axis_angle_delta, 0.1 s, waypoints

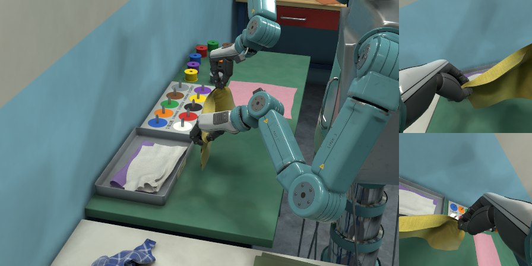R 428 -114 232, 10 -6 -99, 85 -52 12, 0, tips 14 37 124, 21 43 123, 4 48 125. L 438 46 141, 29 -40 -87, -95 -25 -20, 0, tips 17 -41 122, 21 -55 125, 5 -55 124. Base. Camera 229 1361 917, 15 -86 -49, -98 -18 2

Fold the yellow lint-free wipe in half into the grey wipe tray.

right position: 0.1 0.6 -1.3; rotation: 0.02 -0.12 0.99 6.4; gripper: 0.0; thumb: 0.3 2.1 -0.8; index: -0.1 -1.0 -0.5; middle: 0.1 -0.8 -0.4
left position: 0.2 1.6 0.6; rotation: 0.88 0.12 -0.45 6.3; thumb: 0.1 -1.3 -0.6; index: -0.1 1.2 -0.5; middle: 0.0 0.3 -0.2
base: 0.0 0.1 0.0
